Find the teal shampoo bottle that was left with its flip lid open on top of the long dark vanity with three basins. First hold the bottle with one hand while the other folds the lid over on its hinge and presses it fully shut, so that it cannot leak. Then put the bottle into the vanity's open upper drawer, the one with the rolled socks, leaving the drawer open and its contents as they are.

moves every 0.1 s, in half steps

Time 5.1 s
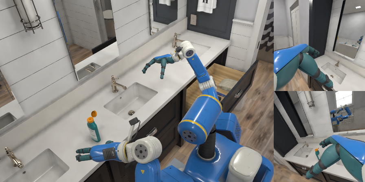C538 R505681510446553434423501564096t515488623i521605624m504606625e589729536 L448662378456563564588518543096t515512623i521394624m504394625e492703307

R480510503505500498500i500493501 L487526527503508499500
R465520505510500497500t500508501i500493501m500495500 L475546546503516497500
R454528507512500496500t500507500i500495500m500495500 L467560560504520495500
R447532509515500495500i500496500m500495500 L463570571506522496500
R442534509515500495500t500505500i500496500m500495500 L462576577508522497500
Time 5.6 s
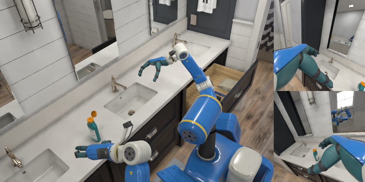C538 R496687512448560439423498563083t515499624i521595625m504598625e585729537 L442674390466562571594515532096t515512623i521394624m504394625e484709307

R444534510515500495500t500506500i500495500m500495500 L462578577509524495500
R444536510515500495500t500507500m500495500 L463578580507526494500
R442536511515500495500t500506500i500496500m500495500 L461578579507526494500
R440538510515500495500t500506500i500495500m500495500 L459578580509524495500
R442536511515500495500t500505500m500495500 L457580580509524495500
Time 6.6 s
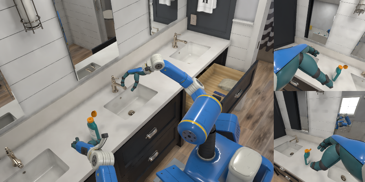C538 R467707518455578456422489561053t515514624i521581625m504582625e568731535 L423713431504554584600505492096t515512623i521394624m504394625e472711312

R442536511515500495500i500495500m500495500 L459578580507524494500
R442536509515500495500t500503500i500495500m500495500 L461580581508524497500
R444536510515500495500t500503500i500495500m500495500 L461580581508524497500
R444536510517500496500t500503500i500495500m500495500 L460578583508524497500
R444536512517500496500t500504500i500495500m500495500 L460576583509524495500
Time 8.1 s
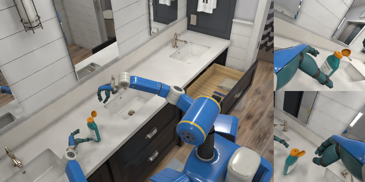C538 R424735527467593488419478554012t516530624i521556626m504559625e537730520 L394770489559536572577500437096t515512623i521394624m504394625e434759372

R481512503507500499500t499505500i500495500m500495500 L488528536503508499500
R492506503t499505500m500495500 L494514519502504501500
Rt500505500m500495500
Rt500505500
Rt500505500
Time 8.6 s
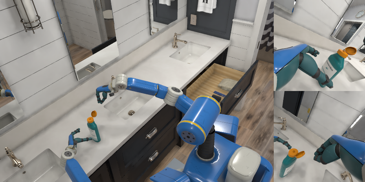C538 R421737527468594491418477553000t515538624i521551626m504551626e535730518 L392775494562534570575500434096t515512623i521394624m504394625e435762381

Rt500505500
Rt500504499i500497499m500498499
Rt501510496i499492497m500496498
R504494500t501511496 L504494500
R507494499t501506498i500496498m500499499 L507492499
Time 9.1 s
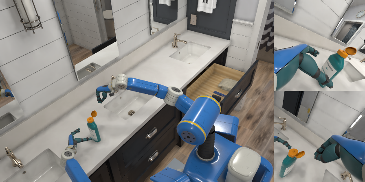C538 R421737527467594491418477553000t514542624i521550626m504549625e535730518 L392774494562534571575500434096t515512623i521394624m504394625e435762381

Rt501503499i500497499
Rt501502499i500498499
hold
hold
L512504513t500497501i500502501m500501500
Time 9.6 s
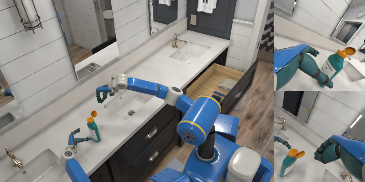C538 R422737527467594491418477553000t515541624i521551625m504549624e535730519 L392774494562534571575500434096t515512623i521394624m504394625e435762381

L523510529t500489503i500507502m500504501
L538518545t500496501i500502501m500502500
L543522554t500487502i500509502m500507500
L543522554500502500500t500503499i500499500m500501500
L538520545t500505499
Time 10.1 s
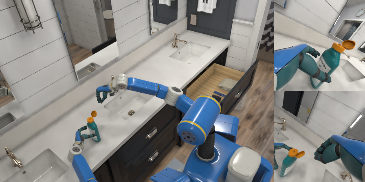C538 R422737527467594491418477553000t515541624i521551625m504549624e535730519 L400780505563534570574500433089t515503625i521400626m504399626e436765387

L527514535m500498500
L521508523
R503496499 L513502512
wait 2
L503496499
hold
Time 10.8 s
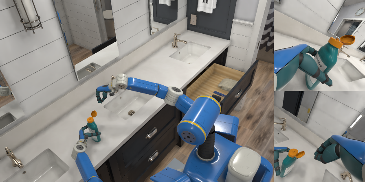C538 R422737527467594491418477553000t515541624i521551625m504549624e535730518 L403782510563534570574500433096t515508624i521398625m504398626e437767390

R503502499 Lt500495500i500503500m500504500
R501510498 Li500503500
R498522499 Lt500496500m500504500
R496532499 Lt500496500i500494498m500504500
R493538497 Lt500495500m500504500
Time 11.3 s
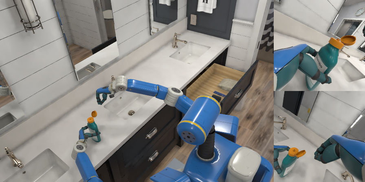C538 R421741527467594491418477553000t515541624i521551625m504549624e535732519 L403782510563534570574500433085t515503624i521403627m504403626e437767390

R491542494 Lm500504500
R489538491 Lt500496500m500504500
R484534485 Lt500496500m500505500
R482522480 Lt500496500m500505500
R484512481 Lt500501500m500505500
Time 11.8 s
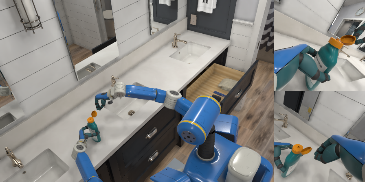C538 R417750525467594490418477553000t515541624i521551625m504549624e533736517 L403782510563534570574500433077t515497624i521401626m504409626e437767390

R485500479 Lt499500500m500500499
R483490478 Lt500492500i500501500m500502499
R482484475 Lt501483500i500506502m500504500
R480484470 Lt501478499i500508502m500507500
R476484469 Lt501481499
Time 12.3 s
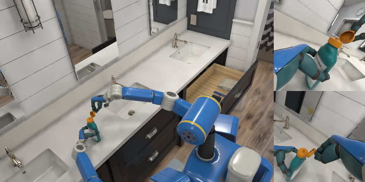C538 R412749519467594491418477553000t515541624i521551625m504549624e528734513 L403782510563534570574500433072t516493625i521404627m504409625e437767390

R475488466 Lt500481499i500507501m500510499
R474490468t501503499i500497499 Li500508501
R475492466 Li500507501
R476492469 Li500504501
R479494472
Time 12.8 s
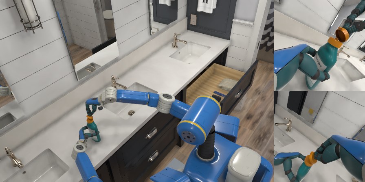C538 R405747511468594491418477553000t515541624i521551625m504549624e521731504 L403782510563534570574500433071t515493625i521406627m504409625e437767390

R483496478
R489496480
R494500487
R500506494
R503514499
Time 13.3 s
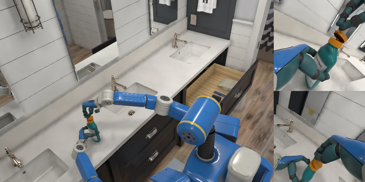C538 R401748507467594491418477553000t515541624i521551625m504549624e518730500 L403782510563534570574500433072t515493625i521404627m504409625e437767390

R504520500
R504522501
R504522501
R504524501t501506498i499495498m500499500
R504532501t501513496i499490496m500497499
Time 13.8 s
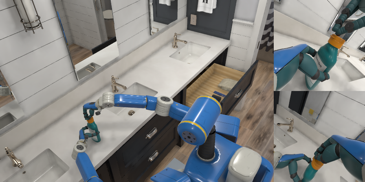C538 R401751507466594491419476553000t515541624i521551625m504549624e519733501 L404782509563534570574500433072t515493625i521404627m504409625e437767391

R503532503t502519493i498486494m500495498
R503532503
R500532504
Rt503516493
hold
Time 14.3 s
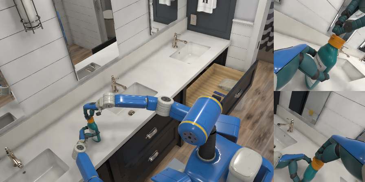C538 R401752506466594492419475552000t514544623i517552626m504549623e519733501 L404782509563534570574501433072t514493625i521404627m504409625e438767391

hold
Lt503481499
R500514504t503510497i503489496m500501502
R500480504t501484504i504511503m499524507
R509442504t500460503i503542501m499547505e494472487
R525406503502500501500t499452501i501548500m500549502
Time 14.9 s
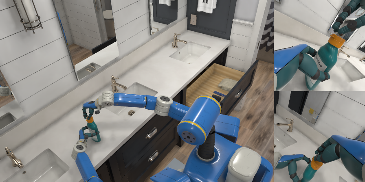C538 R401748507468594491418477553025t514529627i521567629m503572629e518730500 L403782510563534570574500433072t516493625i521404627m504410625e438767391

R550416503506500502500t501459496 L505488498
R579462508507502503500i500521495m501516496 L507476499
R598510514510504502500 L508460497
R608532516511504500500 L514442486495500502500e483456472
R613538513513502501500m500502500 L523436464491498507500
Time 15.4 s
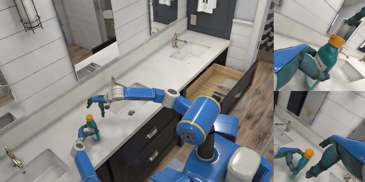C538 R418741510466594498420472553096t515489623i521602625m504605625e532731516 L404777509563535570574500433072t516493625i521404627m504410625e436763388

R615538510513502501500 L536446433485496511500
R615536508513502501500e588536559 L549470410480496513500
R614536507513502501500e589536551 L556482400476498516500
R614538512513502501500 L556488398476498516500
R613540513512504498500 L558490400476498516500t500481499m500509500
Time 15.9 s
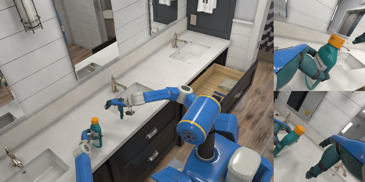C538 R445751513464593510421464551096t515488623i521603625m504607626e555739531 L414770488555553564577498436072t516493625i521404627m504410625e433743363

R612540515512504498500 L559492403474498516500
R609538514513502501500 L557488402474498516500
R602536513511502500500 L558488400475496518500
R587528509509502499500 L558490400475496518500
R572522508509502499500 L557490402476498516500
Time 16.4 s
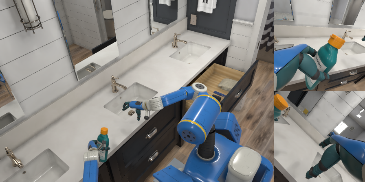C538 R470760517464591519423459549096t515488623i521603625m504607626e578742537 L427770464544572554580496440072t514493625i521404627m504409625e441726341

R554518505506502500500 L553490407474498516500
R537512504 L548490414477498514500t503481499
L543492427480498513500
R508500501 L535494439483498510500
L527494455488500508500
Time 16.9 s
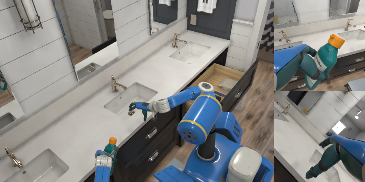C538 R478763518464591522423458548096t515488623i521603625m504607626e586743537 L438769444534585541582495443072t515493625i521404627m504409626e452719327

L517494468491500505500
L510494485
hold
R503498499502500501500 L503496499
hold
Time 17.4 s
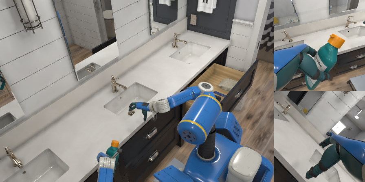C538 R477763518464591522423458548096t515488623i521603625m504607626e586743537 L440769440532587538582495443072t516493625i521404627m504409626e455717324

hold
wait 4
Lt500481499i500505501
B500498500
B500493500
B500488500
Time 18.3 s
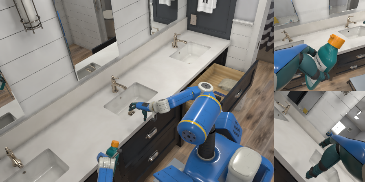C538 R478763518464591523423458548096t515488623i521604625m504607626e587743538 L440769440532587538582494443072t515493625i520404627m504409626e456717325

B500482500
B500477500
B500472500
B501467500
B501463500
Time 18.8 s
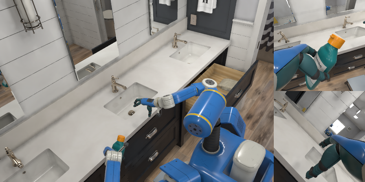C538 R486763528464591523423457548096t515488623i521604625m504607626e596743548 L449769450532587538582494443072t515493625i520404627m504409626e464717335

B501459500
B500454500
B500449500
B500446500
B501443500
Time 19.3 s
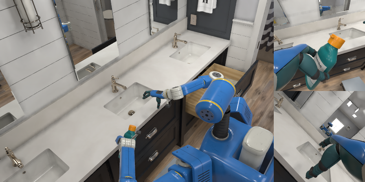C538 R503763547464591523423457548096t515488623i521604625m504607626e612743566 L465769468532587538582494443072t515493625i520404627m504409626e480717353

B501439500
B501436500
B500433500
B500431500
B501428500
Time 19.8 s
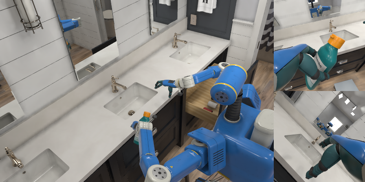C538 R525763573464591523423458548096t515488623i521604625m504607626e635743592 L488769494532587538582494443072t515493625i520404627m504409626e503717379

B501427500
B501426500
B501425500
B501423500
B501423500
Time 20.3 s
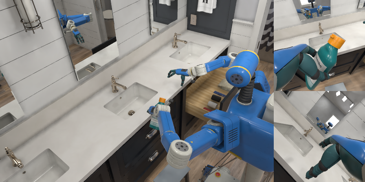C538 R552763602464591523423458548096t515488623i521604625m504607626e661743622 L514769524532587538582494443072t515493625i520404627m504409626e529717409

B501424500
B501423500
B500424500
B500425500
B501427500
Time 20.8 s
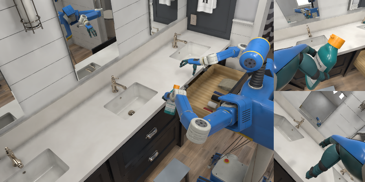C538 R579763633464591523423458548096t515488623i521604625m504607626e687743652 L541769555532587538582494443072t515493625i520404627m504409626e556717439

B501427500
B501430500
B501432500
B501435500
B500438500
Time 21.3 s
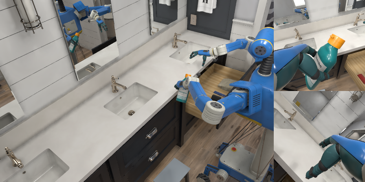C538 R603763661464591523423457548096t515488623i521604625m504607626e711743680 L565769583532587538582494443072t515493625i520404627m504409626e580717467

B500442501
B501445500
B501449500
B500452500
B500457500
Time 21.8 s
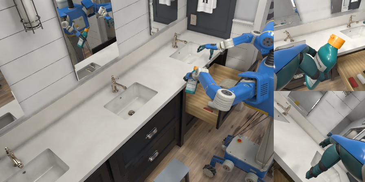C538 R622763683464591522423457548096t515488623i521604625m504607626e730743702 L584769604532587538582494443072t515493625i520404627m504409626e599717488

B501461500
B501466500
B500471500
B500476500
B500481500
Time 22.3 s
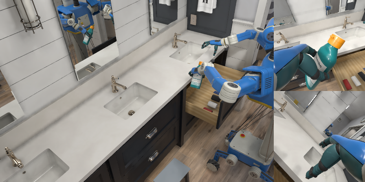C538 R634763696464591522423457548096t515488623i521604625m504607626e742743715 L596769617532587538582494443072t515493625i520404627m504409626e611717501

B500486500
Lt502481499i500504501 B500491500
B500495499
B501492491
B503479476
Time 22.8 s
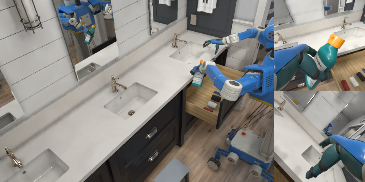C538 R637763700464591523424457549096t515488623i521604625m504607626e746743719 L599769622533587538581494442072t515493625i520404627m504409626e614717506

B504463459
B504450445
B504444438
B505445438
B505453445
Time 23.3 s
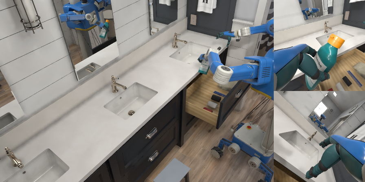C538 R679763735469591529435458563096t515488623i521604625m504607626e790743731 L626769666539587530569494427072t515493625i520404627m504409626e616717550

B503466459
B501482476
hold
hold
hold
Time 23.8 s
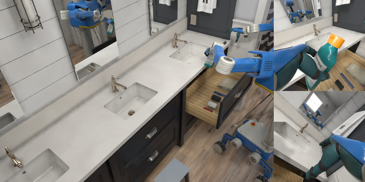C538 R696763745471590532440457567096t515488623i521604625m504607626e804743733 L638769680541587527563495422072t516493625i520404627m504409626e621717564

hold
Lt500482499m501510500
hold
hold
hold
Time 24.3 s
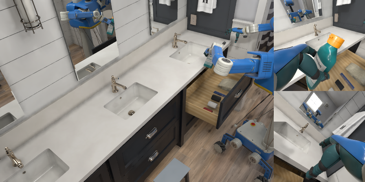C538 R697763745472590532440457568096t515488623i521604625m504607626e806743733 L638769680541587527563494422072t515493625i520404627m504409626e620717565

hold
hold
hold
hold
hold
hold
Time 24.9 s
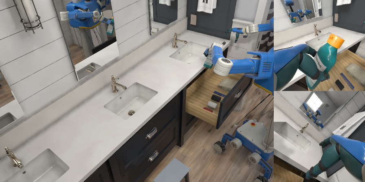C538 R696763745472591532440457568096t515488623i521604625m504607626e806743733 L638769680542587527563494422072t515493625i520404627m504409626e620717565

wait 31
Li502504501m499510500
hold
hold
hold
hold
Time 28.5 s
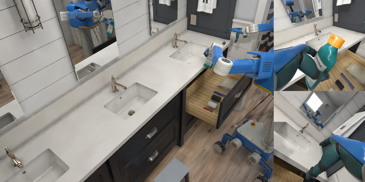C538 R696763745472591532440457568096t515488623i521604625m504607626e806743733 L638769680542587527563494422072t515493625i521404627m504409626e620717565

hold
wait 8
L507504492495500507500
L514516486490498513500t501482499i499505501m500510499
L523534479484496519500
L525552476479496524500
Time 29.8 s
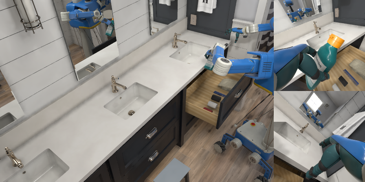C538 R696763745472590532440457568096t515488623i521604625m504607626e806743733 L640774677533592521565494424072t515493625i520404627m504409626e619718567

L524576477476496527500
L522594483475496529500
L516610492476496527500
L510614497479496526500
L506618500481496525500e475574594
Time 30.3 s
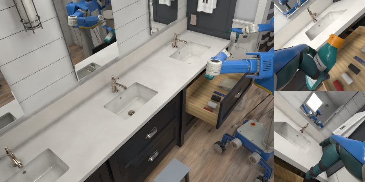C538 R696763745472591532440457568096t515488623i521604625m504607626e806743733 L642801674511599503569494427072t515493625i520404627m504409626e612729583

L506614500481496525500
L508614501481496525500
L506616500481496525500
L506618502482496523500e510588586
L506618502480496522500
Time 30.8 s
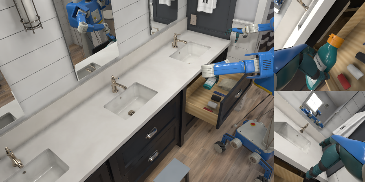C538 R696763745472590532440457568096t515488623i521604625m504607626e806743733 L643830674492599487572497431072t516493625i520404627m504409626e610750604

L506616502480496522500
L506618502479496524500
L499614508482498523500e540582566
L492614514485498520500e543574558
L474608526490498515500t499481499m501510499e543562550
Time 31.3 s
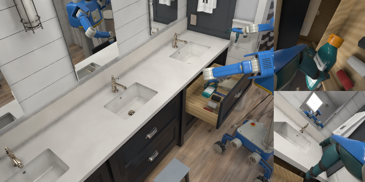C538 R696763745472591532440457568096t515488623i521604625m504607626e806743733 L641860676475592471574499433072t516493625i520404627m504409626e618771621

L461600538492498510500e540554540
L446586549e536542534
L438578557499500502500e535536531
L432572561e537536530
L436574558e545540533
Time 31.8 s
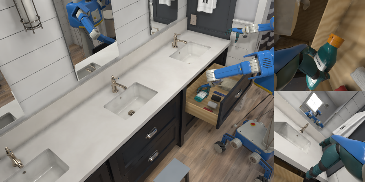C538 R696763745472591532440457568096t515488623i521604625m504607626e806743733 L627882689472590468575499434072t516493625i521404627m504409626e628782630

L447576546e552546532
L462578534t498481498i501504501e559550530
L479572520e559550524
L490560509e555544518
L497540503
